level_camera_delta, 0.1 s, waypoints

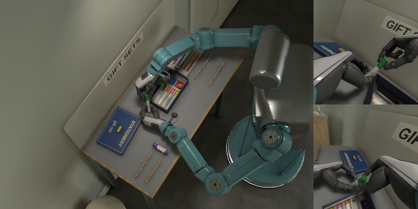R -164 1693 800, 6 93 -35, -98 -1 -19, 8, tips 15 30 124, 16 61 125, 6 44 64. L -157 1749 771, -18 32 93, 98 2 19, 10, tips 14 -34 124, 23 -59 125, 6 -59 125. Base. Camera 1799, -6 91 41, 100 7 0

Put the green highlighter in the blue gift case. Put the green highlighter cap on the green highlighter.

R500499500500500500503t500499500i500504500m500500501 L500500500500500499490t501486496i499506498m500506497 B500500500
